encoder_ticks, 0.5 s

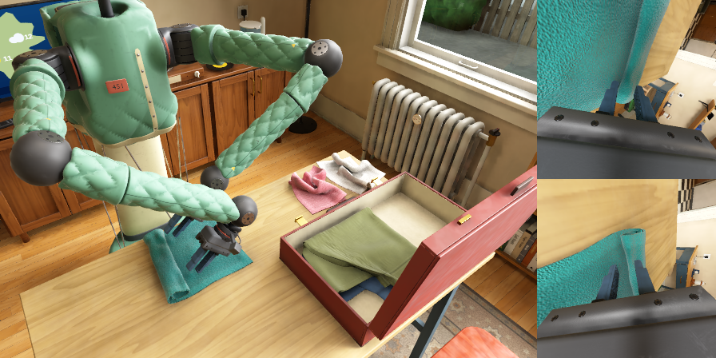R joints 95 12 -124 93 -95 106 -100, 719 -73 47, 0 -77 -64, 0 -64 77, 28. L joints 99 31 -131 122 55 -6 113, 553 -72 47, 0 -77 -64, 0 -64 77, 28. Torso joints 646. Base. Camera 1415 -300 939, -64 44 -63, 56 83 1
3131,2180,639,3106,971,3257,906,28,3170,2397,562,3440,2673,1978,3332,28,646,0,0,2048

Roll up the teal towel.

3152,2291,716,3184,980,3145,880,31,3366,2221,459,3448,2915,1931,3301,32,646,0,0,2049
